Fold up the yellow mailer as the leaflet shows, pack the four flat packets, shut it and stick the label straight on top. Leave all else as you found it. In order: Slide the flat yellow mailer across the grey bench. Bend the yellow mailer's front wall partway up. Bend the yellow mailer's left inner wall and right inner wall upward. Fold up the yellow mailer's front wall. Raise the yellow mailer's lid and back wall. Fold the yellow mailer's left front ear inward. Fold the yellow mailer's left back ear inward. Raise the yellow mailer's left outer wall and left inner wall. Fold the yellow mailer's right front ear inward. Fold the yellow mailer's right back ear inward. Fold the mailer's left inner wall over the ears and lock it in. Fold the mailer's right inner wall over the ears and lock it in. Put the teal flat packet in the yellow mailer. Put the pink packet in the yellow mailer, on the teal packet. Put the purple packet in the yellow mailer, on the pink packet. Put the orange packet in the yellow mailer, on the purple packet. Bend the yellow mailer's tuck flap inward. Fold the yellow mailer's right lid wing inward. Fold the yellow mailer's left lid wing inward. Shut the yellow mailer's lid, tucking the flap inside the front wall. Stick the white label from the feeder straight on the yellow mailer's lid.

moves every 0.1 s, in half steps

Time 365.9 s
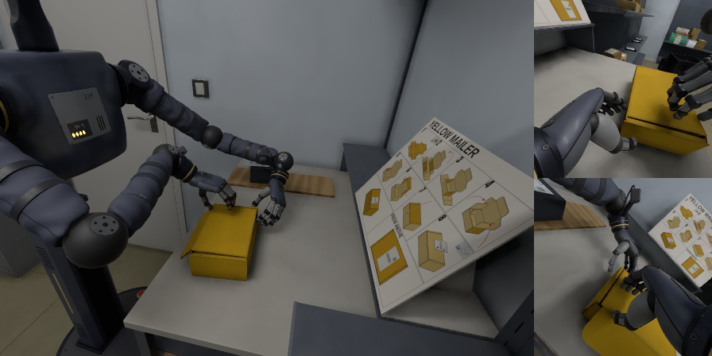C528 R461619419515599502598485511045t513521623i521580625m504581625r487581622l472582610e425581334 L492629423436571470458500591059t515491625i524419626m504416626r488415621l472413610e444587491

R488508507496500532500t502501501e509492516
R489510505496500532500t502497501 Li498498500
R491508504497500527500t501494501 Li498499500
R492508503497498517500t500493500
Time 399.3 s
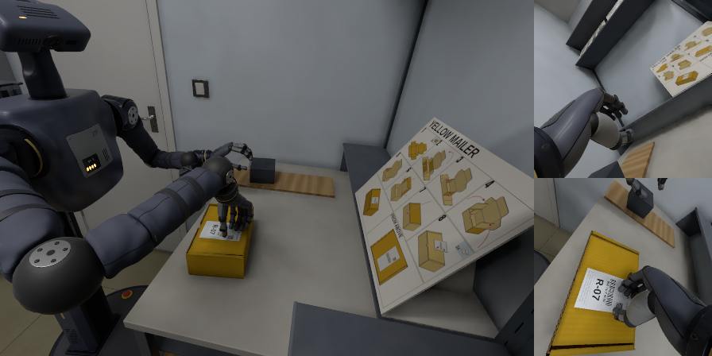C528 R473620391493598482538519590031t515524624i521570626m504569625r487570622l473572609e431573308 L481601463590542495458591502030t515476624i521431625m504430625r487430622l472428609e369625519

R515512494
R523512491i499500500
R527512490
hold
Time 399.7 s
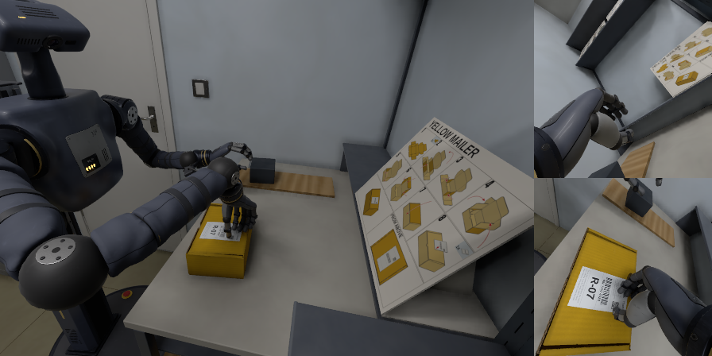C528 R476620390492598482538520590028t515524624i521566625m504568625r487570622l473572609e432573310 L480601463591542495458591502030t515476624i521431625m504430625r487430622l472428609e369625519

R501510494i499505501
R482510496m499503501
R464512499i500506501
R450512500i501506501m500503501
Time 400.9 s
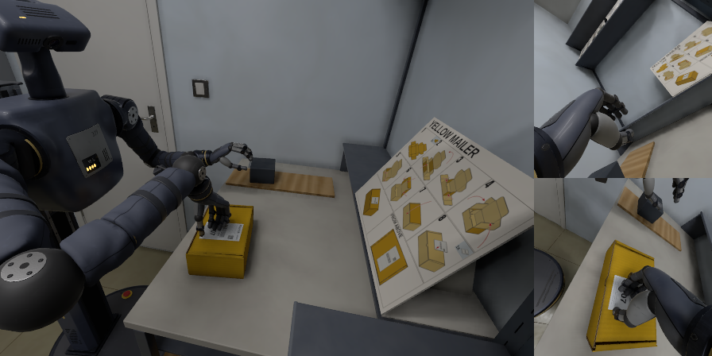C528 R457620391492598481538520590033t515524624i521573626m504571626r487570622l473572609e427573303 L481601463590542495458591502030t515476624i521431625m504430625r487430622l472428609e369625519

R498454491i501498499m500499499
R497448475502506499500i500496499m500498499
R493454450503516498500
R490462415508530497500i499498500
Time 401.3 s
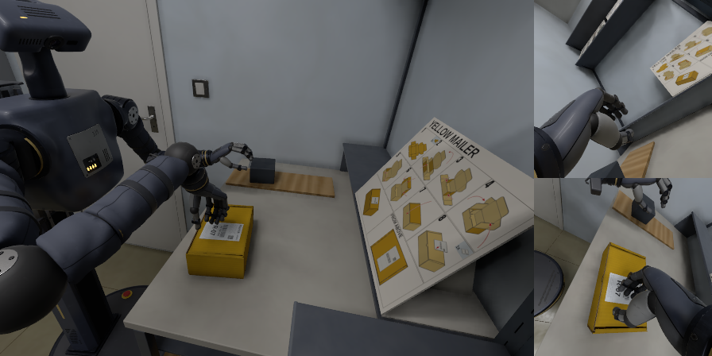C528 R457611387492598482541520589032t515524624i522571625m504570626r487570622l473572609e423568298 L481601464590542495458591502030t515476624i521431625m504430625r487430622l472428609e369625519

R486466386512542493500
R483468369515550489500
R481470363513552488500e344474416
R483474376512548489500
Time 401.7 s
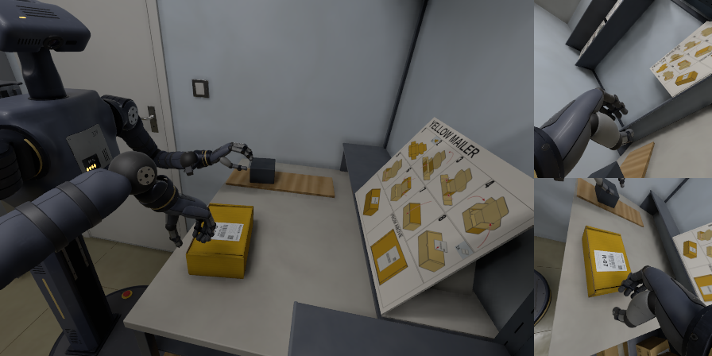C528 R454604362495600494569508572031t515524624i521570625m504570626r487570622l473572609e394565278 L481601463590542495458591502030t515476624i521431625m504430625r487430622l472428609e369624519

R488480402508538491500
R493490436504526495500
R499496471
hold
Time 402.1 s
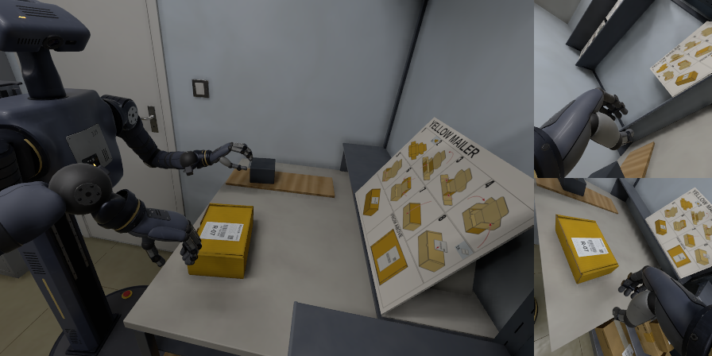C528 R451600344500600500585500553031t515524624i521570625m504570626r487570622l473572609e376562273 L481601463590542495458591502030t515476624i521431625m504430625r487430622l472428609e369624519

hold
hold
hold
hold
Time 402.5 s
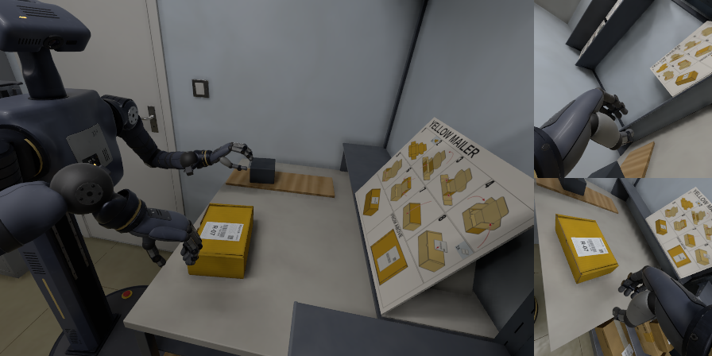C528 R452600344500600500585500553031t515524624i521570625m504570626r487570622l473572609e377562273 L481601463590542495458591502030t515476624i521431625m504430625r487430622l472428609e369624519

hold
hold
hold
hold
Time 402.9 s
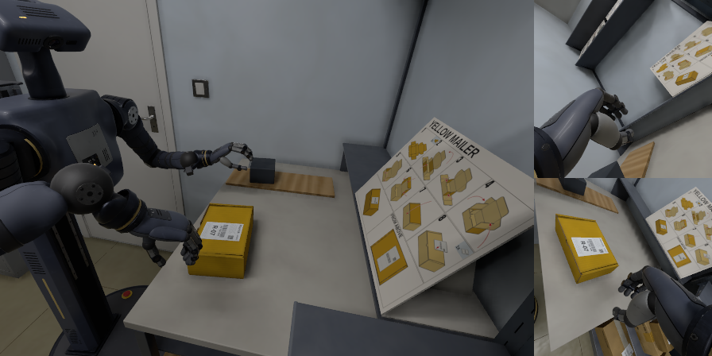C528 R452600344500600500585500553031t515524624i521570625m504570626r487570622l473572609e377562273 L481601463590542495458591502030t515476624i521431625m504430625r487430622l472428609e369624519

hold
hold
hold
hold
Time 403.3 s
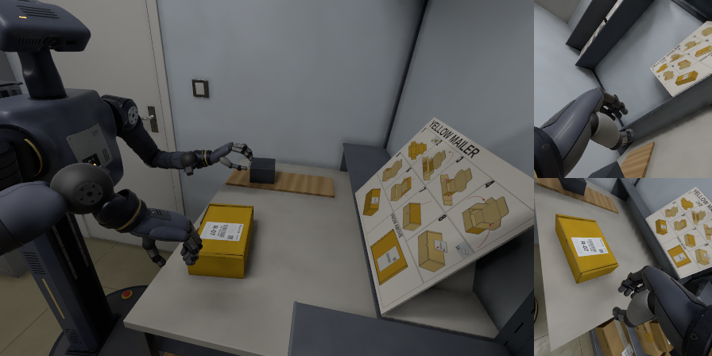C528 R452600344500600500585500553031t515524624i521570625m504570626r487570622l473572609e377562273 L481601463590542495458591502030t515476624i521431625m504430625r487430622l472428609e369624519

done
